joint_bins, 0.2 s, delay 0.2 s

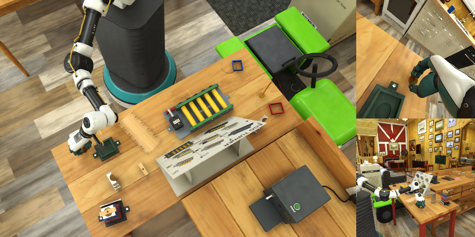R joints 24 65 65 22 -100 92, 316 -767 44, -1 0 -100, -50 -87 0, 20, tips 15 29 124, 24 64 126, 6 65 125, -10 40 62, -21 40 55. Torso joints 272. Base. Camera 817 -847 1315, -17 32 -93, 84 54 3

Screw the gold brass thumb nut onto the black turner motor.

129 122 153 127 133 98 13 128 128 128 128 128 128 128 128 128 128 129 127 128 129 127 128 128 128 128
